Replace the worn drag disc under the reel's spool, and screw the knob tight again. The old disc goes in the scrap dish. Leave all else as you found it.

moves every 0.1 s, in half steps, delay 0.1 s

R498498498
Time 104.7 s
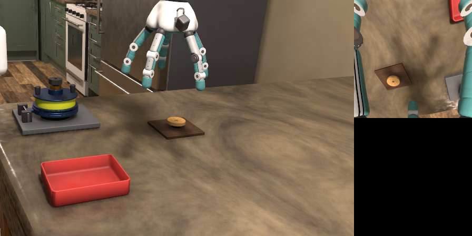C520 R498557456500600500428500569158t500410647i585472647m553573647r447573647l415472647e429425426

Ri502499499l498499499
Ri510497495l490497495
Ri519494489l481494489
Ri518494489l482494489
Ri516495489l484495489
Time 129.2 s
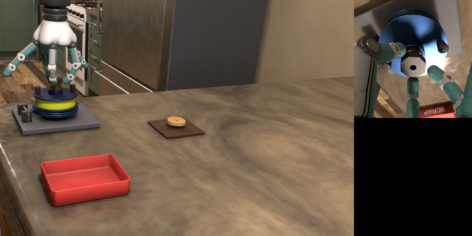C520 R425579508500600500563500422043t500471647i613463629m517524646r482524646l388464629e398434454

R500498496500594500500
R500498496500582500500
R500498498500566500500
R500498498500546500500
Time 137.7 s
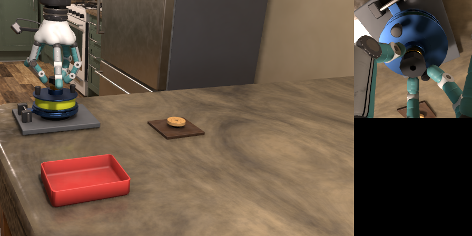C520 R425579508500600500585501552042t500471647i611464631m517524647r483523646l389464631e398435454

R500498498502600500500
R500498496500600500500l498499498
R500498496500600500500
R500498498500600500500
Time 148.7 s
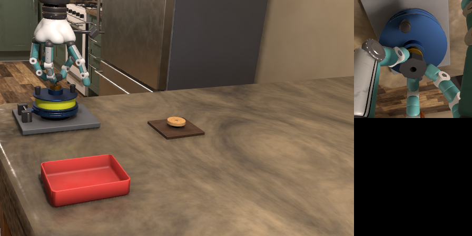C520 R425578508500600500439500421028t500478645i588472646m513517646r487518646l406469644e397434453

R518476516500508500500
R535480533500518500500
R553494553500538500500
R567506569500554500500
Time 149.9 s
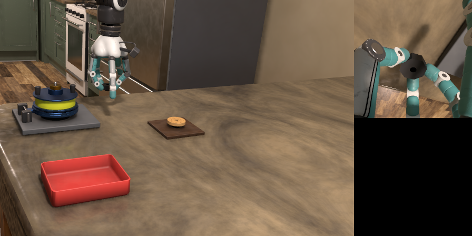C520 R457595541499600499400499510027t500479644i589471645m513517646r486518646l406469644e417468475

R506548504502514498500
R500534498t500526483m481479482r519477482
R500522498t500520488i499500500m484483486r516481486
R500516496t500519489m484485487r515482487
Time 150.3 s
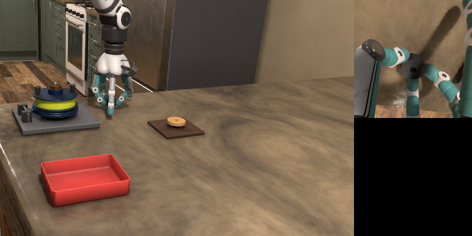C520 R458604543500600500402500519027t500479644i589471645m513517646r487518646l406469644e418474477

hold
R500500498
hold
hold
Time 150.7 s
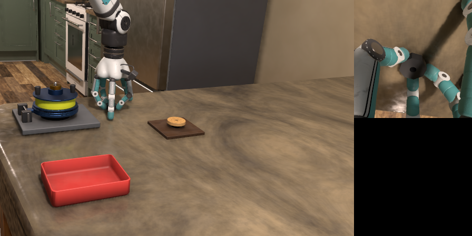C520 R458607543500600500402500519028t500478645i588471646m513517646r487518646l406469644e418476478

Rt500516491m487488491r512486490l496499497
Rt500506497m495496497r504495497l498500499
Rt500499500m500501500r500501500l499500500
hold
Rm500501500r500501500
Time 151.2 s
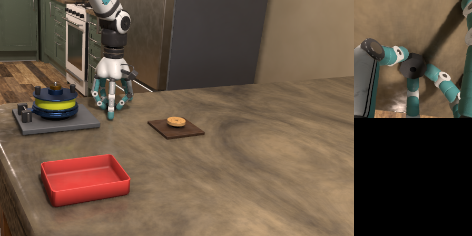C520 R458607543500600500402500519031t500476645i588471646m514519646r486519647l405470644e418476478

Rt500499500
Rt500497500i504499498m502503500r498503500l497499498
R500496496500498500500t500492501i511496494m504506500r495506500l492497495
R500484496i515495491m504506500l491497493
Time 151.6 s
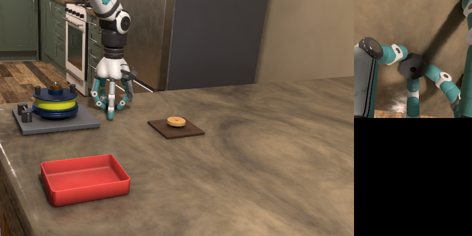C520 R458607543500600500402500519035t500474645i590471645m515520646r485521647l404469643e418476478

R500468496500502500500t500496501i515495490r497503500l492497494
R498444496500510500500i513496490l490497492
R494422492500518500500i509497493l490497492
R486406482500536500500i506498495l494498495
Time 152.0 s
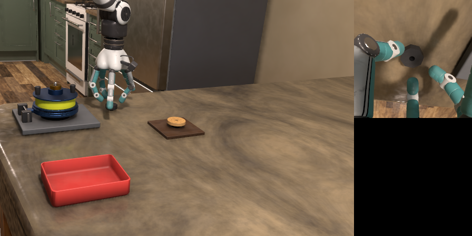C520 R458595542500600500403500525047t500468647i609465632m518525646r481525647l393465634e416467475

R475404473500552500500i504499497l496498496
R463414459500556502500l497499497
R453430447500556502500l497499497
R443448435500558500500
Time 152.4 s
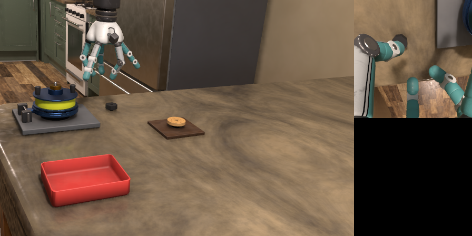C520 R451579536500600500418500558047t500468647i613464629m518526646r481525647l389464631e411454468

R432466427498560500500
R428486423498558502500
R430502425500556502500
R439512431500548500500
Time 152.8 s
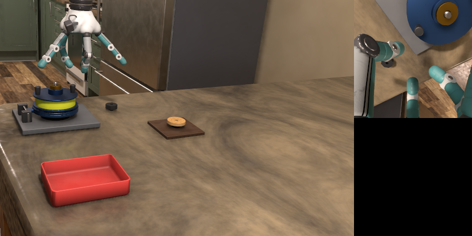C520 R436573520500600500452500588047t500468647i613464629m518526646r481525647l388463629e403439458

R449516443500534500500
R463520459498520502500
R477524472498508502500
R490534486
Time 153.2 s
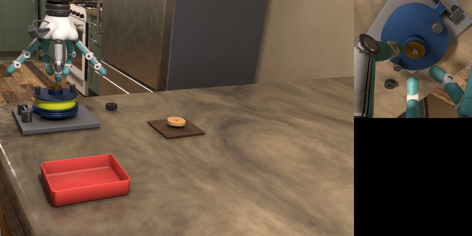C520 R426577509500600500473500596047t500468647i613464629m518526646r481525647l387463629e398434453

R498542494
R500534496
R500520496
R500508498
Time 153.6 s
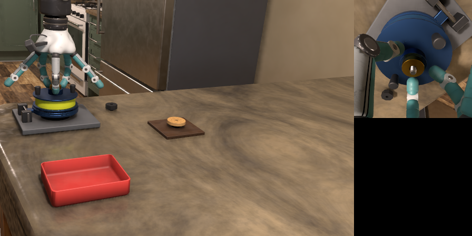C520 R425585509500600500473500596047t500468647i613464629m518526646r481525647l387463629e400437457

hold
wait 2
Rt500503500m499498500r503497500
Rt500507500m496495500r505494500
Rt500507500m495492500r503496500
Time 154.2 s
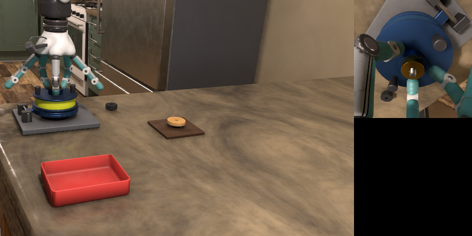C520 R425586509500600500473500596046t500469647i613464629m518525646r481525647l387463629e400438458

Rt500505500m497497500r503496500
Rt500501500m497496500r503496500
Rt500507497m497496498r504495498
Rt500519489i497501502m490486491r510487491l505501504
Rt500525485i494502506m487482488r513482487l506502505
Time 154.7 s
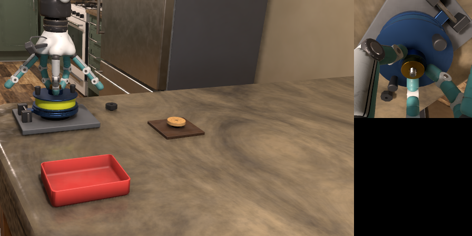C520 R425586509500600500473500596033t500475647i613464629m515520647r486520647l387463629e400438458

Ri494502505r512483488l506502505
R500498496502498500500i494502505l506502505
Ri494502505r512482488l506502505
R500496496500500500500i494502505m488482488l506502504
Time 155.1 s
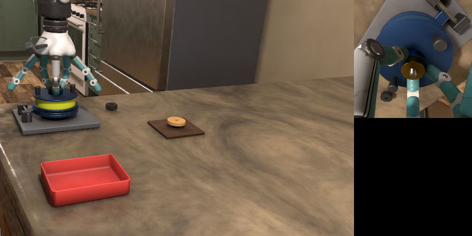C520 R425586509500600500472500596031t500477646i606466635m514519646r486519646l394465635e400438458

Ri494502504l506502504
Ri495501503l506502504
Rl507502504
Ri496501503l507502504
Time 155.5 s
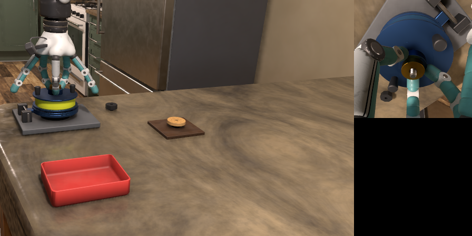C520 R425586508500600500472500596031t500477646i599468640m514519646r486519646l401468640e400438458

Ri495502503l506502503
Ri497501502l505502502
Ri501500499
Ri500500499l502501501
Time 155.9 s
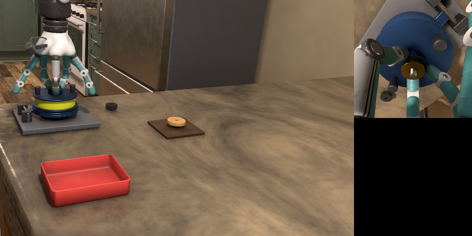C520 R425586508500600500472500596031t500477646i594469643m514519646r486519646l410471644e400438458

hold
Ri497501501
R500488498i495502502
R500474498
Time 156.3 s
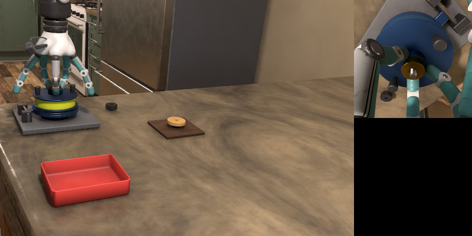C520 R425585509500600500472500596031t500477646i592470643m514519646r486519646l411471645e400438458

R500458496
R500442496t500525485m488480487r513481487
R500434496t500528483i499500501m486478485r514479485
R500434496t500531479m484476482r516476482
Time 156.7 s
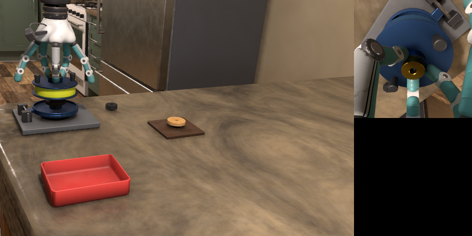C520 R425576509500600500472500596030t500477646i590471644m514519646r487519646l411471645e398434453

R506442492t500532478m483475481r516475481
R514452482
R529468463
R547482443
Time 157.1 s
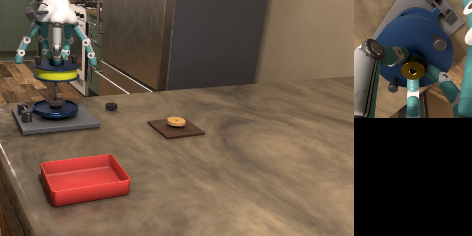C520 R429564505500600500472500596030t500477646i589471645m514519646r487519646l411471645e395428443

R560502427
R564522419
R562540421500502500500
R558554427
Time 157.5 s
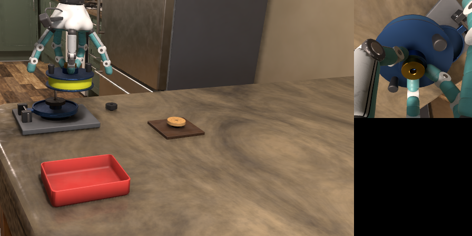C520 R441568490499600500473499596030t500477646i589471645m514519646r487519646l411471645e399427439

R551568435
R539576447
R527576463
R516568478500502498500
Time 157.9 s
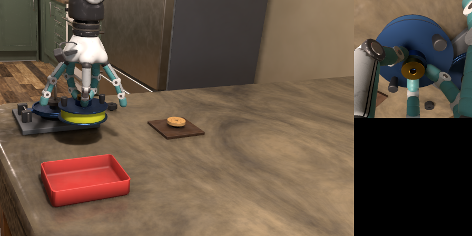C520 R451584477499600500473499596030t500477646i589471645m514519646r487519646l411471645e411433441

R508556488
R502542494
R500530496
R500518498
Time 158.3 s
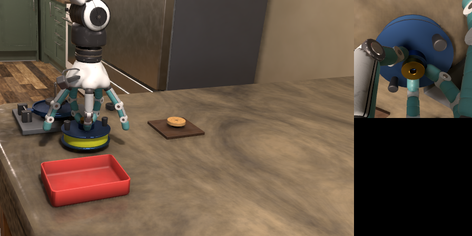C520 R453596475499600500474500597030t500477646i589471645m514519646r487519646l411471645e420440446

R500508498
R498502498
hold
R500496498
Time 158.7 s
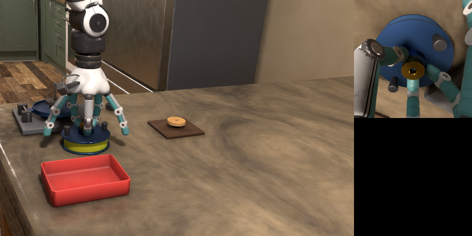C520 R453598475500600500474500597030t500477646i589471645m514519646r487519646l411471645e421443448

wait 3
R500498498
hold
hold
R500500498t500524485m487480487r512480487
Rt500509496m495493496r504493496
Rt500499500m500500501r500501500
Rm500501500
R500500498500498500500r500501500
Rt500500499m500500499
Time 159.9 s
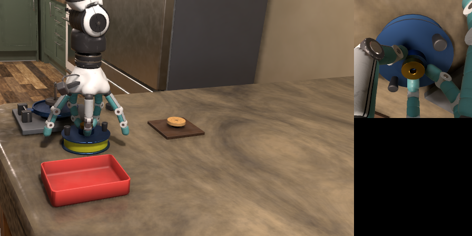C520 R453598475500600500474500597034t500475646i589471645m515521647r486520646l411471645e421443448

Rt500498499m502502499r498502499
R498496498t500493500i508497496m504506500r495506500l492497496
R498486498t500488500i515495491m507509500r493509500l485495491
R498472498t500487501i518494488m507510501r492510501l484495490
